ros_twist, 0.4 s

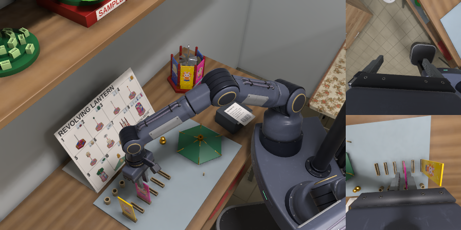R 594 -41 144, -10 9 -99, 68 73 0, 18. L 372 428 374, 0 0 -100, 0 -100 0, 110. Base. Camera 603 616 1257, -11 -64 -76, -99 15 1

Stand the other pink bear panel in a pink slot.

right_twist: {linear: {x: -0.001, y: -0.001, z: 0.001}, angular: {x: 0.00, y: 0.00, z: 0.01}}
right_gripper: {position: 0.000}
left_twist: {linear: {x: 0.000, y: 0.000, z: 0.000}, angular: {x: 0.00, y: 0.00, z: 0.00}}
left_gripper: {position: 0.110}
cmd_vel: {linear: {x: 0.000, y: 0.000}, angular: {z: 0.000}}
